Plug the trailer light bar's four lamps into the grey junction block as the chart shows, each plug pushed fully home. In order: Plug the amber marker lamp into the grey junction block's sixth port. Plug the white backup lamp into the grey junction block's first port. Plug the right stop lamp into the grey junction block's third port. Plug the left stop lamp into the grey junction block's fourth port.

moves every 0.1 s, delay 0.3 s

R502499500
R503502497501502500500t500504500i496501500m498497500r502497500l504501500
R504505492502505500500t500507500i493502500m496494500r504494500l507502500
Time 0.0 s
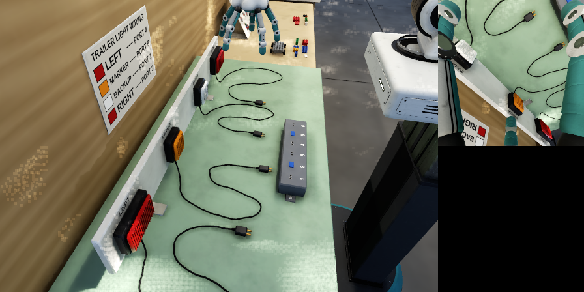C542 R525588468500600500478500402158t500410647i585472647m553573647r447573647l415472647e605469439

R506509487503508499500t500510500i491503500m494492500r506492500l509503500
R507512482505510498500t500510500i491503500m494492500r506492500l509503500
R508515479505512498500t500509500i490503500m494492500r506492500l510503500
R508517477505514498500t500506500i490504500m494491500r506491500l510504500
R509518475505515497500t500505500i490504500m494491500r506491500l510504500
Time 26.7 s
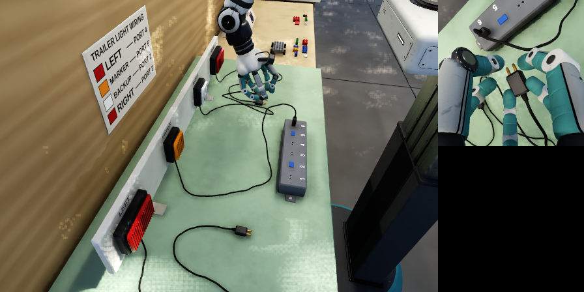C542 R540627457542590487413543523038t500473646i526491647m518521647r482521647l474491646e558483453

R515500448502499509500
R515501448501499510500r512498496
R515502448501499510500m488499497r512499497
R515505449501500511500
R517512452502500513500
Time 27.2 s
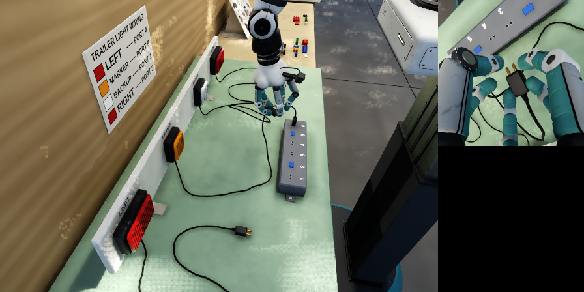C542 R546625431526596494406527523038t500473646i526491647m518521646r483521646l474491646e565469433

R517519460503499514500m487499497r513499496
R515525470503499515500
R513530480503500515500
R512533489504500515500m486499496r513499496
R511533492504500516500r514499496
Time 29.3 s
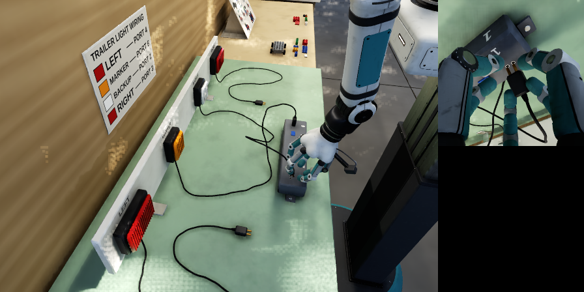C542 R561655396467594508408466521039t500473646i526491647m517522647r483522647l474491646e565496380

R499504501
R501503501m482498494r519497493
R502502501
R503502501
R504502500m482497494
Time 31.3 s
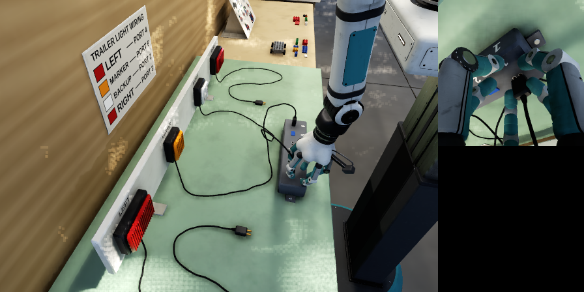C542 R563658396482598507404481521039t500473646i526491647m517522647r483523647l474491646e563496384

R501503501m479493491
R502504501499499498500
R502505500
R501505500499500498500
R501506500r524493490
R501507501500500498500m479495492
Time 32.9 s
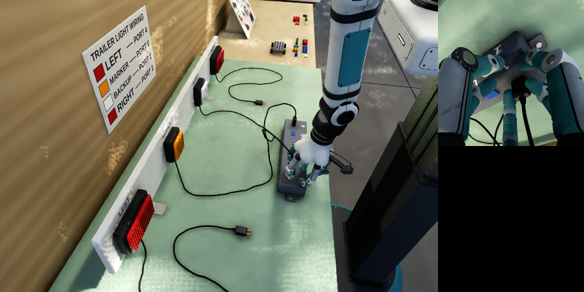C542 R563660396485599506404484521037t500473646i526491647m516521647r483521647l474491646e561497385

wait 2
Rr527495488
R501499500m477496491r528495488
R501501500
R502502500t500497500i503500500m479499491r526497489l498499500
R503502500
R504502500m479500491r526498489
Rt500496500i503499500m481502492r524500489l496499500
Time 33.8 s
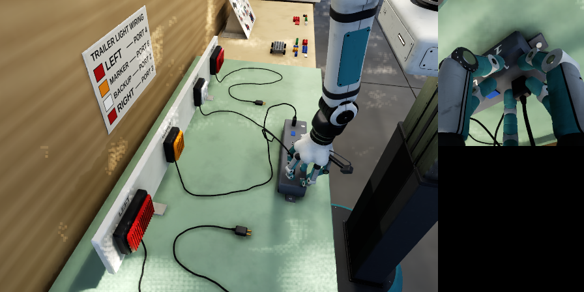C542 R563660396486599506404485521038t500473646i526491647m517521647r483522647l474491646e561497385

R504501499t500497500
R504501499t500495500i505498500m483503494r522501491l495499500
R504501499t500498500i503499500m483501494l497499500
R504501500t500495500i505498500m485503495r520502492l495499500
R503500500t500498500i503499500r520500492l497499500
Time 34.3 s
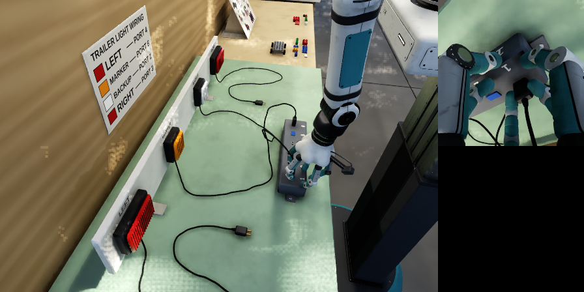C542 R564660396485599507404484521046t500468646i529491647m517526645r483526646l470490646e562498384

R503500499t500495500i505498500m488504496r517502493l495498500
R503500499t500498500i503499500m488502497l497499500
R503500500t500495500i505498500m490505497r515503495l495498500
R502500500t500497500i503499500m490503498l497499500
Rt500495500i505498500m492506498r513504496l495499500
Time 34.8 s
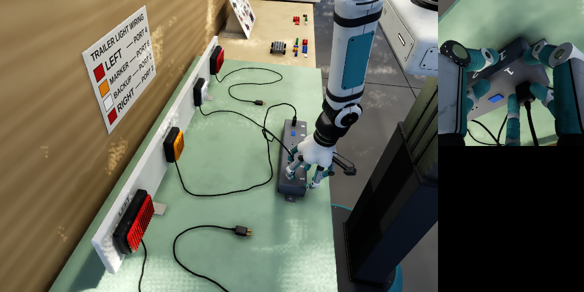C542 R565661395485599507404484521056t500463646i535489647m517532645r483532645l465489646e562498383

Rt500495500i505498500m496505500r508504498l495499500
Ri504499500m498505500r507503498l496499500
R500499500m499504500r505503499
Rm500504500r504503499
Rm501503501r502503500
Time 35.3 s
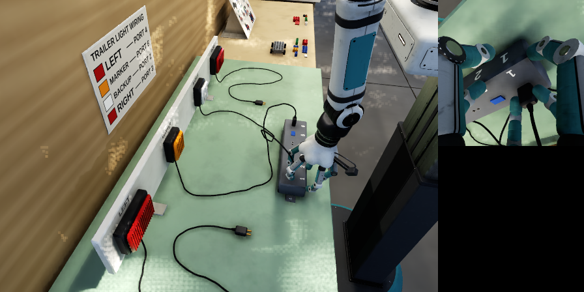C542 R566661395486599506403485521067t500456646i542486647m518537645r483537645l459487647e562498383

Rm502502501r501502501
Rm503501501r500502501
Rm505498501r499502501
Rm506497501r498501501
R500497501m504497500r497501501
R499489501499500498500m502498500r496501501
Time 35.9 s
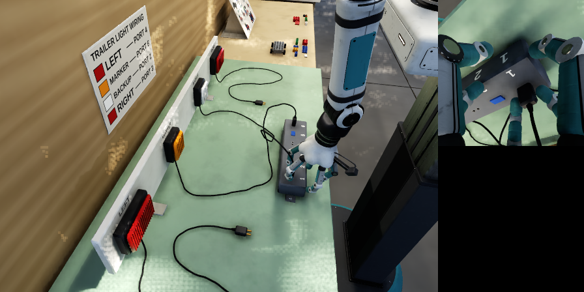C542 R566661395486599506403485521074t500454646i544486647m521541646r481539645l456486647e562498383

R497479502498500496500r495499500
R493468504498500494500r495498500
R490460508498500492500r496498500
R485456513497500489500
R482456519496501487500t500503500i497501500m499497500r501497500l503501500
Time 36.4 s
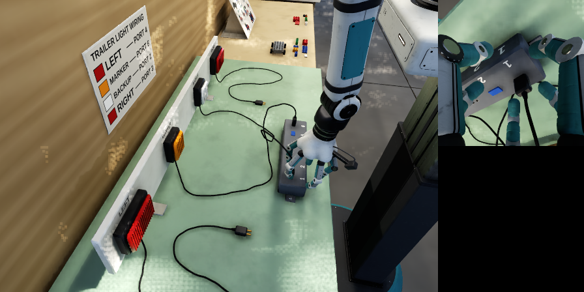C542 R565654395489599505403489521076t500454646i544486647m527538647r476539647l456486647e562493386

R480459526496501487500t500505500i495502500m497496500r503496500l505501500
R482466533497500487500m497496500r503496500
R485474543498500488500t500504500i496501500m497496500r503496500l504501500
R488482550498500489500t500503500i494501499m497495499r503495499l505502499
R493491554498500490500t500500501i499500500m500499500r500499500l501500500
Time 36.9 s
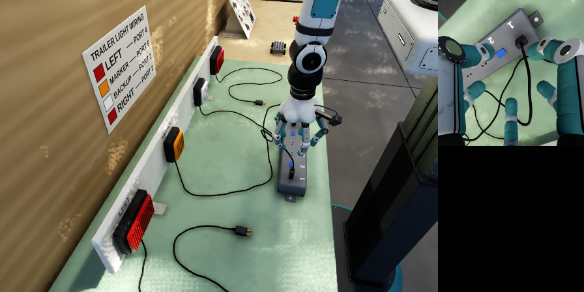C542 R556632405510599498403511522069t500458646i541487647m525535647r475535647l459487647e566470409

R495496555498501491500t500501500m500499500r500499500
R496499555498501492500i501500500m500501500l499500500
R496499555498500493500
R496499555499500493500
R496500555499500492500
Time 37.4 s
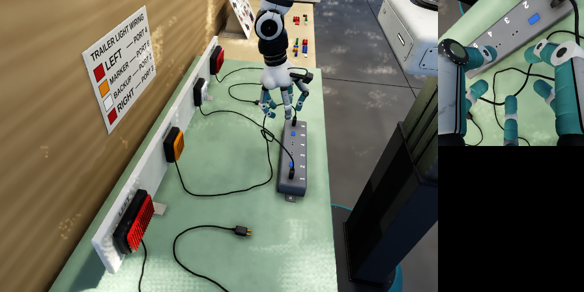C542 R551625430528596493407528521062t500460647i537488647m523531646r477532646l463488646e566468433

R496500555499500492500
R496500556499500492500
R496500556499500493500
R496501555499500493500
R496504554499500492500
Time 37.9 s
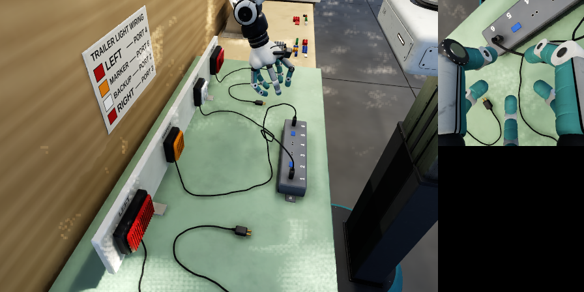C542 R549624462542590489412544520062t500461646i537488646m523532646r477532646l462488646e564475453

R496510552499500492500
R497522548498500492500
R499534540499499493500
R501544529500499494500
R501549518500499495500
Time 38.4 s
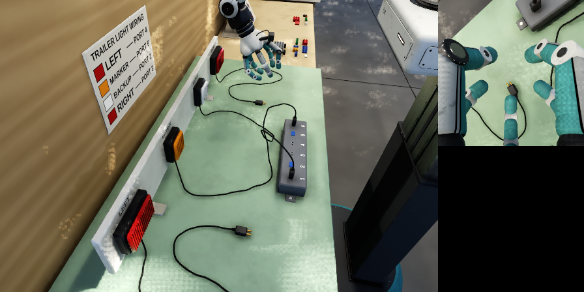C542 R546626492554583485420556519062t500461646i537488646m523532646r477532646l462488646e563489470

R502549512500499496500
R502543509500499497500
R502534506500499498500
R502523503501500499500
R502511501
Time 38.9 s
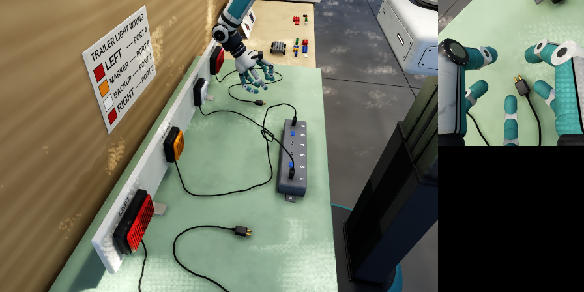C542 R547650505563576484426565517062t500461646i537488646m523532646r477532646l462488646e560520479

hold
R500499499500499500500
hold
hold
hold
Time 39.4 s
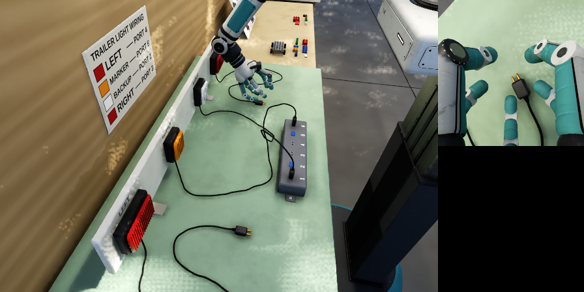C542 R547658507565574484428567517062t500461646i537488646m523532646r477532646l462488646e560533480

hold
hold
R500500499
hold
R501499499
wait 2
R502504503
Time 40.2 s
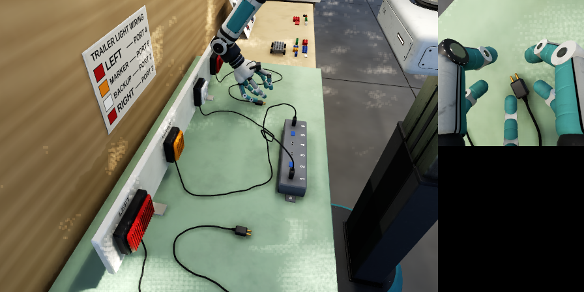C542 R547658507565574485428567517062t500461646i537488646m523532646r477532646l462488646e560533479

R503509506
R504512507
R503512508
R503512505
R502511502
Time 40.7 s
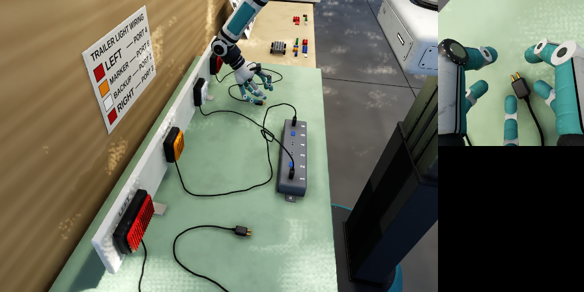C542 R548661508565574485428567517062t500461646i537488646m523532646r477532646l462488646e561536480

R501509500
R501507499t500501500i499500500
R501504499t500504500i496501500m498497500r502497500l503501500
R501503500t500508500i493502500m496494500r505494500l507502500
Rt500510500i490503500m494492500r506492500l510503500
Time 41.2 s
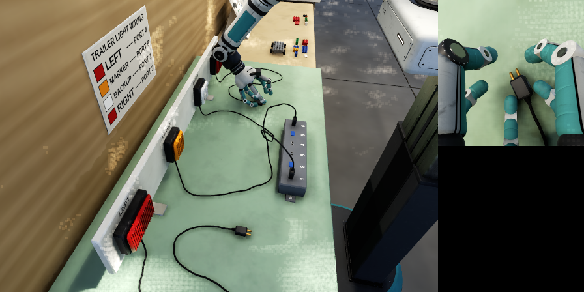C542 R548667510565574485428567517062t500461646i537488646m523532646r477532646l462488646e562544480

R501501500t500505500i496502500m495492500r504495500l510503500
R501501499t500505500i495502500m497496500r503496500l504501500
R501501499t500501500i499500500m499500500r501499500l500500499
Rt500505498i493502497m495495497r505494497l505502497
R501500500t500509495i486504493m490489493r510488493l513504494
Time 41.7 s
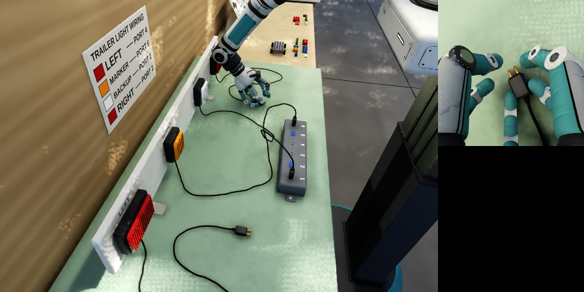C542 R548669510565574485428567517044t500471646i529491647m519524647r481525647l472491646e563547480

Rt500514493i480507489m486483489r515483489l520506490
R502500499i485505492
R501499499t500505498i492503496m487491493r513492493l508503496
R501496499t500488506i512496507m501507504r499507504l488497507
R501494500t500487507i514496508m501509505r499509505l485496508
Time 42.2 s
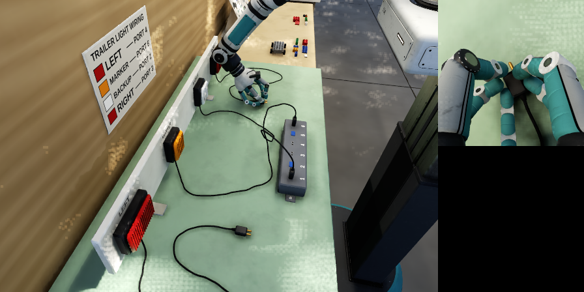C542 R548670510565574485428567517024t500483641i514495640m517513642r482513643l486495640e563548480

R501494500i515495508m501510505r499510505l485496508
R501493500i505499503m498508503r502508503l495498503
R501492499i500500499m496506501r504506501l501500500
R501493500m495504500r505504500
Rr505502499
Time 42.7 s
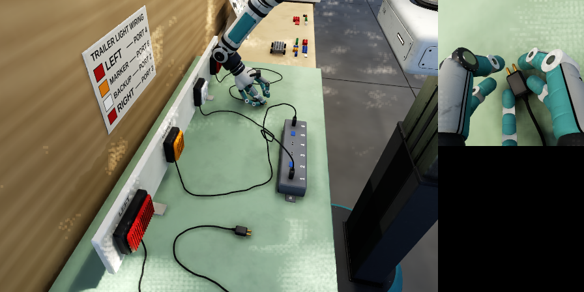C542 R548668510565574485428567517040t500474646i527491648m519522648r481522648l472491648e563545480

Ri499500500m495499498r505500498
Rr506498498
Rm494497498r506497498
Rm494496498r506496498
Rm493496497r507495497
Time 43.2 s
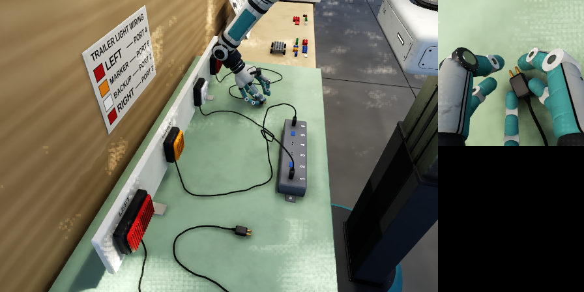C542 R548666510565574485428567517045t500473647i526491647m518527648r482527648l474492647e562543480

Rm493496497r507495497
Rm493496497
Rm492496498r508496497
Rm492496498r508496497
Rr509496497
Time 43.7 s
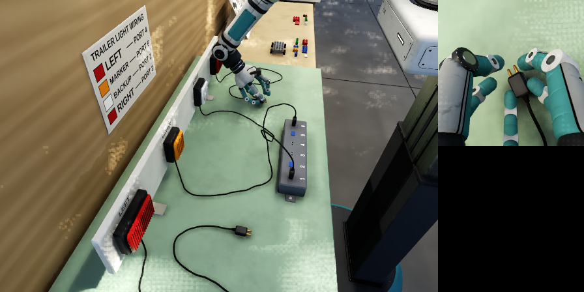C542 R548666510565574485428567517041t500473647i525492647m518524647r482524648l474492647e562543480

R501499499m491497497
hold
R500497499500500501500r509498497
R500489498500500502500m490498497r510498497
R500480496501500503500
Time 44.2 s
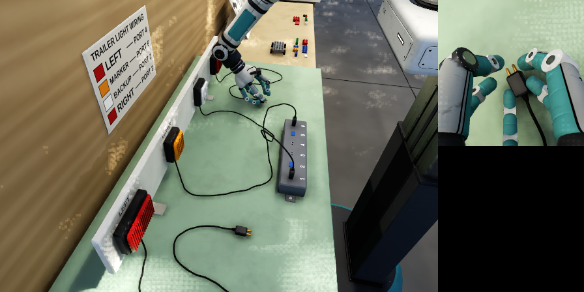C542 R548666510565574485428567517038t500473647i525492647m518521647r482521647l474492647e562543480

R500469494501500504500r511498497
R500460492501501505500
R499451491501501507500m489498496
R499447488501500508500
R501447484501500507500m488499496r512498496
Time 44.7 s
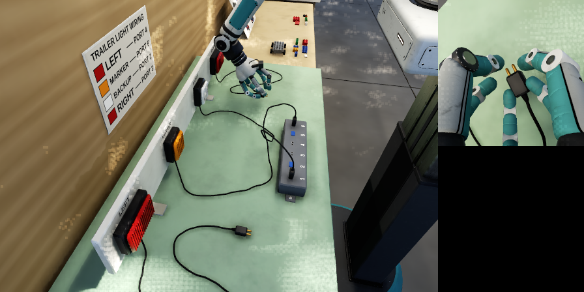C542 R548656508561578486424563517038t500473647i525492647m518521647r482521647l474492647e561530481

R503452478501500507500
R507461467501500508500r513499496
R511472457502500508500
R515484451501501506500m487499496
R517494449500501505500r513499496
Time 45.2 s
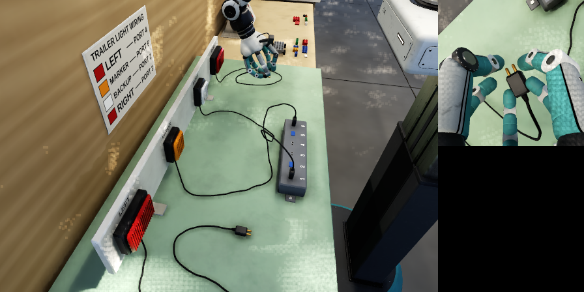C542 R547630499549586488416550519038t500473647i525492647m517521646r483521647l474492647e564494476

R517499449500500506500
R517500449501500506500m486499496r514499496
R518499448501500505500
R518499448501500505500
R518500449501500506500r515499496
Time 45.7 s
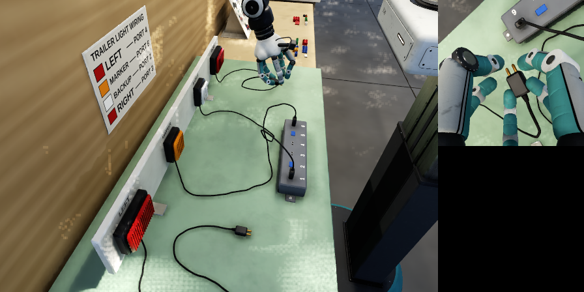C542 R555624472538592491410539521038t500473647i525491647m517521646r483522647l474492647e568474462

R517501449501500506500m485499497
R517502449502500506500
R516505451503499508500
R514511456503499511500m484498495r515498495
R512518464503500513500r516498495
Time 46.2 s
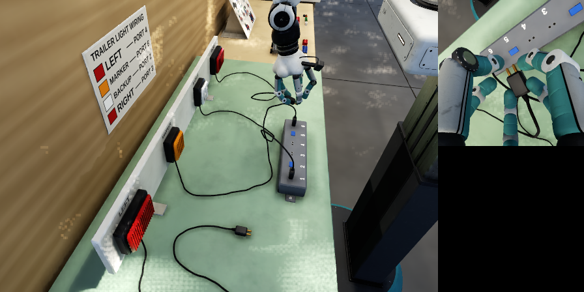C542 R564625444528596494407529522039t500473647i525491647m518522647r483522647l474492647e569466445

R508523476503500514500
R503525486502500515500m484498495
R500525494502500515500
R499526496502500516500m483498494r517498495
R500528497502500516500
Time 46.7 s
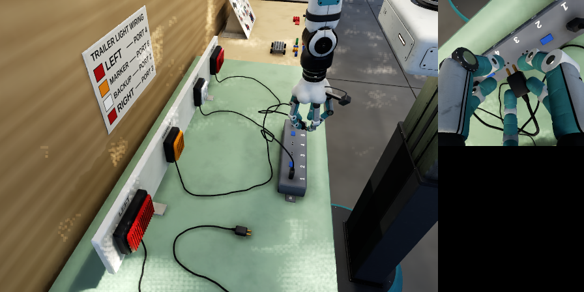C542 R569634424507600501403506522039t500473647i525491647m517522647r483522647l474492647e565469424

R499527497502500515500
R497525498502500514500m483498494r518497494
R497522500501500513500m482498494
R498517501501500510500
R499511502501499507500
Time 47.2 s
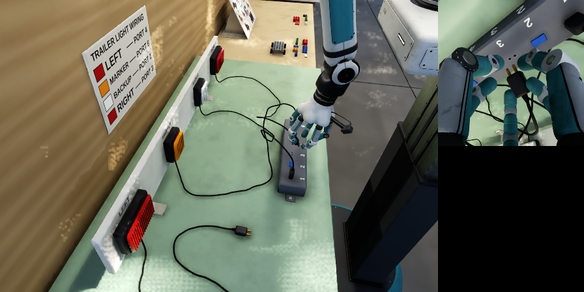C542 R567649421479598506405478522039t500473647i525491647m517522647r483522647l474492647e554487413

R500505501
Rm482497493r519497493
hold
Rm481497493
Rr519497493
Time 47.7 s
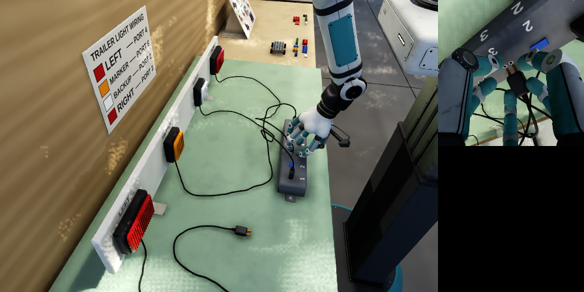C542 R565656422466594507408466521039t500473647i525491647m517522647r483522647l474492647e550502408

hold
R501499502r520497493
Rm480497493
hold
hold
R500501501
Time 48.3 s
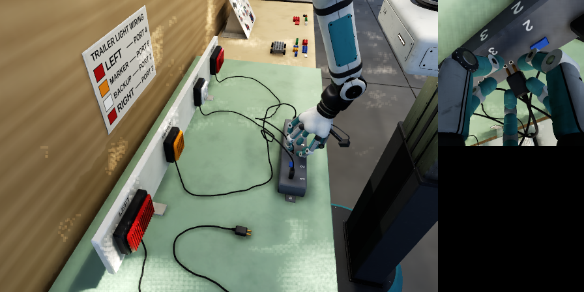C542 R565655422466594507408466521038t500473647i525491647m517522647r483522647l474492647e550502408

R499503502501500500500r521497493
R498504502m479497493
R498503502501500500500
R500503502r521496492
R501503501
R502503500r522496492
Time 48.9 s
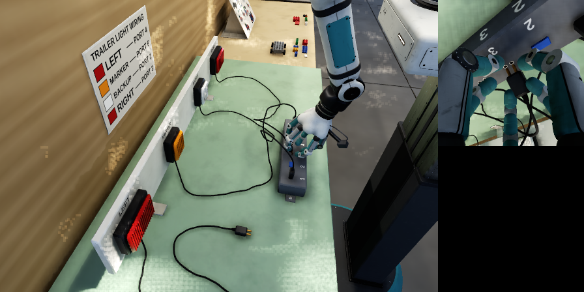C542 R564657422467594508408466520039t500473647i525491647m517522647r483522647l474492647e550503408

R503502500m478496493
R505501500500500499500
R506501500
R507500499499500497500m478495492
R508500500499500496500r523494491
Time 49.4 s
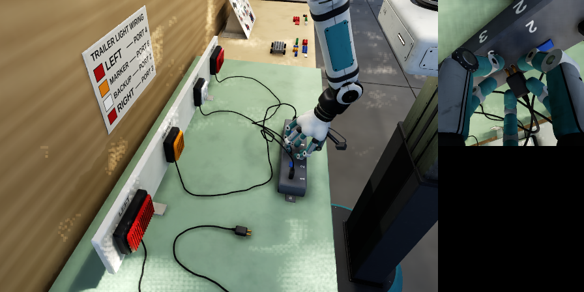C542 R564658422467594509408465520039t500473647i525491647m517522647r483522647l474492647e549505408

R508501500499500495500m478494491
R508501500499500493500
R508501500498500491500m478493490r523492490
R506501500498500491500r524492490
Rm478492490r524491490
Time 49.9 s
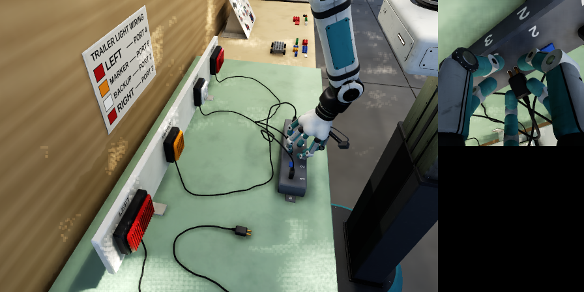C542 R566658422470595508407469521041t500473647i525491647m517524648r483525647l474492647e550503408

R503501501499500497500
Rm477492490r524491489
hold
Rr524491489
hold
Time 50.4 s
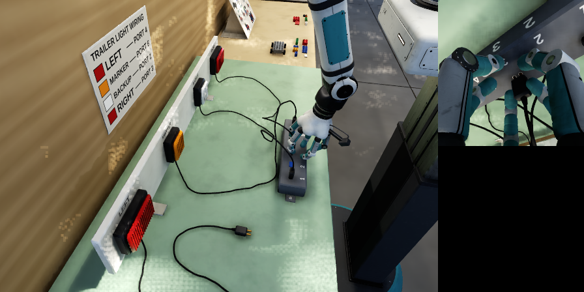C542 R568658421480598506404480521040t500473647i525491647m517523647r483523647l474492647e550500411

R502502500
R502504500500500498500m476492490r525490489
R503504501m476491490
R502505501499499498500m476491489r525490488
R502506501
R501505501499500498500
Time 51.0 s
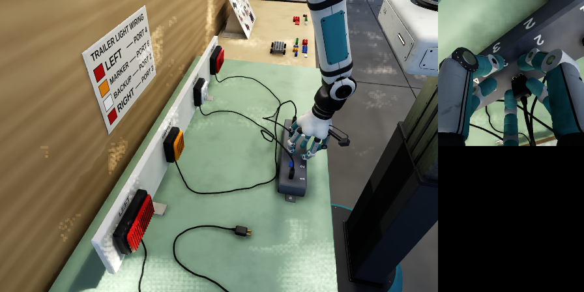C542 R568659421482598506404481522039t500473647i525491647m517522647r483523647l474492647e550500411

R502506500500500497500m476494490r526493489
R502506500
Rr526494489
Rm476495491
R503501501
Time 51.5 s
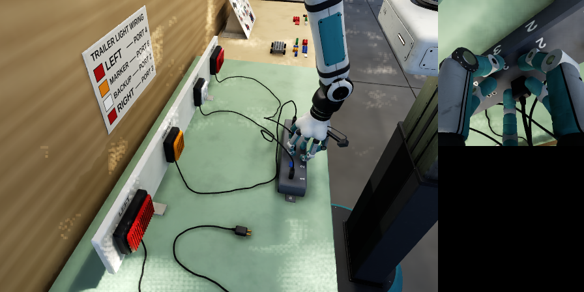C542 R568660421484598506404483521036t500473647i525491647m516520646r483520646l474492647e549501412

R503499501m475496491r527495490
R502498500
R502497500r527495489
hold
Rr528495488
Rm475495490
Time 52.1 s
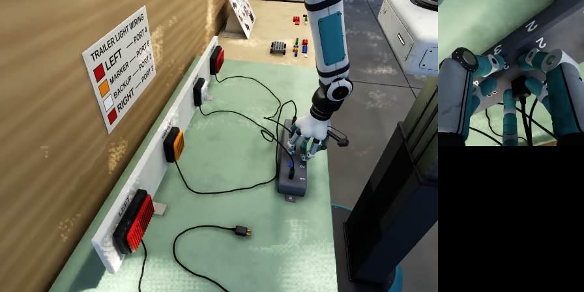C542 R568660421484599505404483521037t500473647i525491647m516521647r483521647l474492647e549501412

Rr528495488
R502499501r529495488
R502501501m474495489
R502502500t500498500i502500500m475497490r527496488l498500500
R503502500t500497500i503499500m476498490r527497488l498499500
R504502500t500498500i502500500
R504502500t500496500i504499500m478501490r525500489l496499500
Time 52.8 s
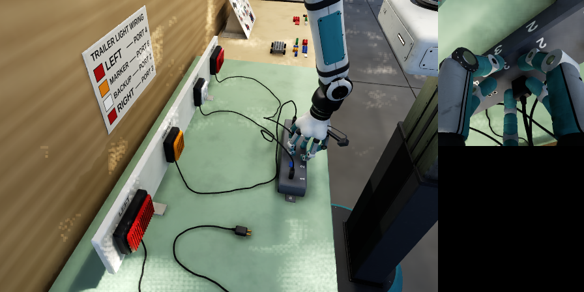C542 R569660421485599505404484521038t500473647i525491647m517522647r483522647l474492647e549501412

R504501500t500499500i502499500m477499490r526498488l498500499
R504501500t500496500i505498500m479501491r524501489l495499499
R504501500t500498500i502499500r524498490l498499500
R504501500t500495500i505499500m481501492r522501491l495498500
R504500500t500498500i502500500m481499493r522498491l498499500
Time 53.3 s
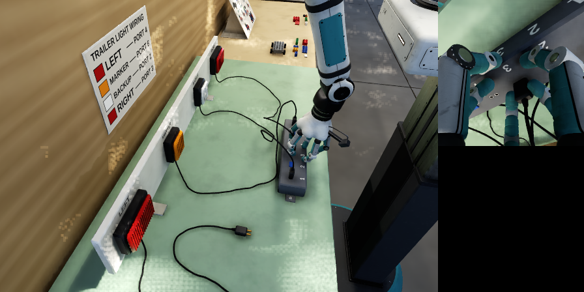C542 R570660421484599505404484521045t500469647i529490647m517526646r483526646l471491647e549502412

R504500499t500495500i505499500m483501494r519501492l495498500
R504500499t500498500i502499500m483499494r519499492l498499500
R504500500t500495500i505498500m486502495r517501493l495498500
Rt500498500i502499500m485500495r518499494l498499500
Rt500495500i505498500m488503496r515502495l495499500
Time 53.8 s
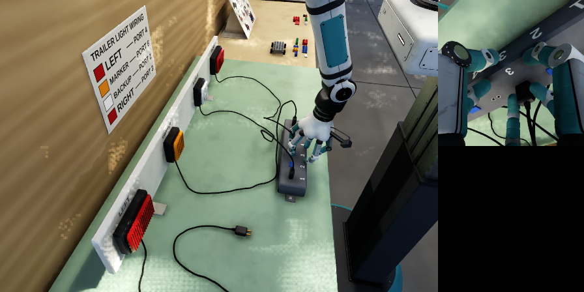C542 R571661421485599505404484521056t500463647i535489647m517532645r483532645l465489646e549502411

Rt500493500i507498500m492504497r510503496l493498500
Rm494504498r509504497
Rm495503499r507503498
Rm496503499r506502499
R499497500499500500500m498503500r504502499
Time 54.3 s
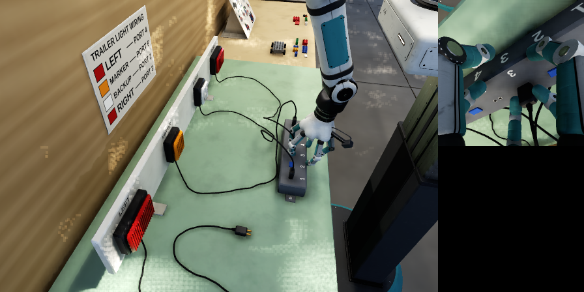C542 R572661421485599505403484521067t500456647i541487647m518536645r483536644l459487647e549503410

R498490501499500499500m499503500r503503500
R496480502498500497500m500503501r502503500
R494470502498501495500m501502501r501502501
R491464503499501493500m503500501r499501501
R488463503499500491500m507497501r493498501
